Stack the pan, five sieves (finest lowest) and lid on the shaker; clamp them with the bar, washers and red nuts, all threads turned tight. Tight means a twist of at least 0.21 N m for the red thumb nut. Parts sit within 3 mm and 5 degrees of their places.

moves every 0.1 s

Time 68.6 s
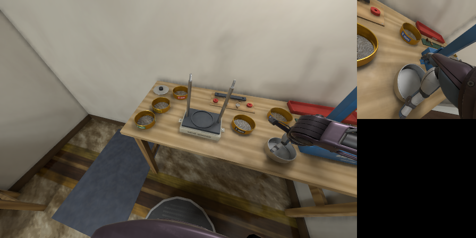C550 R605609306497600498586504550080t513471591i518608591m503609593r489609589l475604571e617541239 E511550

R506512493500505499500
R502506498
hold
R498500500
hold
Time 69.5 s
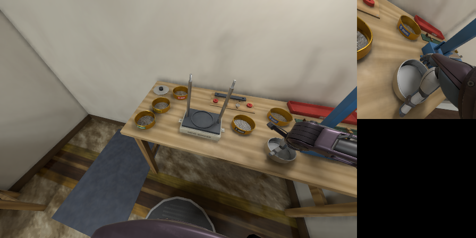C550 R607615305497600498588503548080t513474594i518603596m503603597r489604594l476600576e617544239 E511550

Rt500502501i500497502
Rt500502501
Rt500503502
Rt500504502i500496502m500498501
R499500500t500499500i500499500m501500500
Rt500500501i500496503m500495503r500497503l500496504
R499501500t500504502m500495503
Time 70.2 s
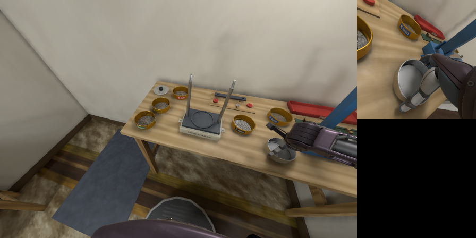C550 R607615306497600498588503548080t513478597i517598598m504599600r489600596l476597578e617544239 E511550

Rt500505503i500497503m500495503r500496503l500495504
Rt500505502i500500499m500495503r500494503l500496503e501505498
Rt500501500i500496501m500499500r500493504l500494504
Rt500505502i500493503m500498500l500496503
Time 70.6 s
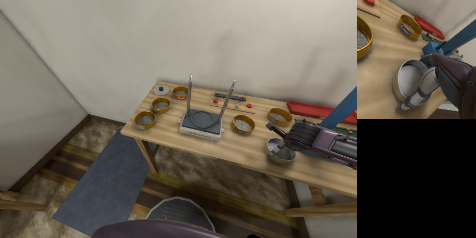C550 R607616306497600498588503548080t513481598i517597600m503596602r490594600l476591584e617546239 E511550

Rt500511504i500492504m500496500
Rt500513505i500492503r500497501
Ri500490503m500494501r500496501l500498501
Rt500512504m500494502
hold
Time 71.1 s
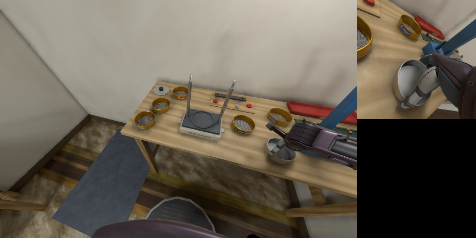C550 R607616306497600498588503548080t513482600i518594601m503595602r489592601l476587586e617546239 E511550

Rt499513504
R499497500500500500500
R498490500500499500500
R493484502500496500500
R485483505500490500500t497511503i499491504r501497501
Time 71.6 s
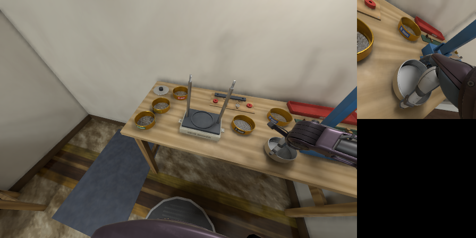C550 R606612306497600498587504550080t514483600i518595601m503595602r489593601l476587586e617546238 E511550

R477485508500485500500
R470486510500482500500
R464487511500481500500
R458486511500480500500
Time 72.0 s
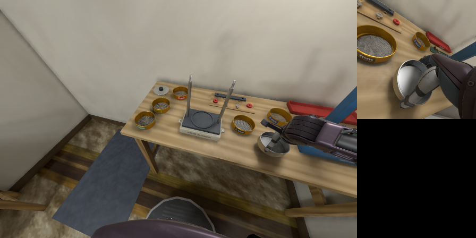C550 R595607310497600497573504569080t513483600i518596601m503596603r489593601l476587586e616543241 E511550

R451485510501480500500e493486521
R447484508501481500500e489484527
R444485506500483500500e488484530
R443487504499483500500m501493501r502496501e484484533
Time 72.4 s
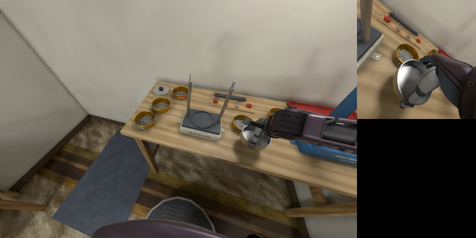C550 R574601313499600497552503586080t513483600i518596601m503596603r489593601l476587586e612537252 E511550

R443490501500483501500e481485533
R442492500500483501500e479486534
R441494500500483501500t497510502e474486537
R442495502500483500500e467479537
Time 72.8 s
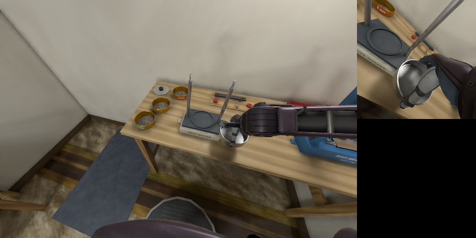C550 R551598314499600497530504595080t513483600i518596601m504595602r490593601l476587586e603531267 E511550

R444495507500483500500e464479535
R449496514500483500500e465487531
R458496524500484501500t497508502i498489504r501495501
R472497537500486501500
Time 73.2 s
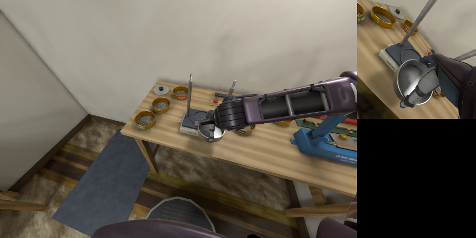C550 R530596319500600496506504600080t513484600i518596601m504596602r490593601l476587586e589525280 E511550

R486498545500490500500
R498500548501493500500
R504503540501496500500r501497501
R505507527501498500500
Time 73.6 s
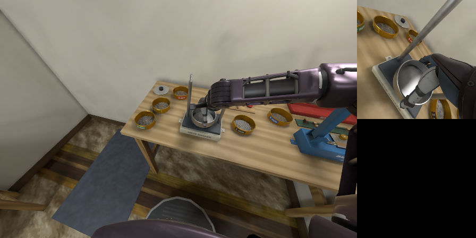C550 R527596337500600496495504600080t513483600i518596601m504595602r490593601l476587586e585528285 E511550

R504508514501499500500
hold
hold
hold
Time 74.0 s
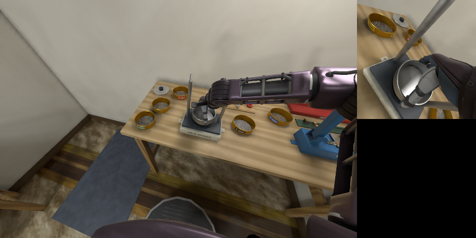C550 R528599341500600496494504600080t513483600i518596601m504595602r490593601l476587586e585530286 E511550

hold
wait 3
R498498499
hold
Rt497507502m501493502r501495501
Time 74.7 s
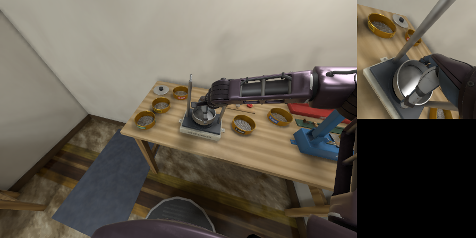C550 R528598341500600497494503600080t513483600i518596601m504595602r490593601l476587586e585530286 E511550

hold
hold
R500500499500500503500t498508502i498490503r501497501
R500500499500500505500
R500501498
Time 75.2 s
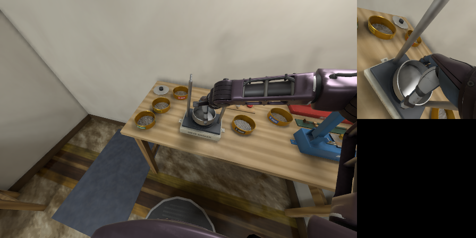C550 R528599341496600497494503600080t513483600i517595601m504595603r490593601l476587586e586531285 E511550

R499503499
R499506499500500500500
R499508499
R499507499
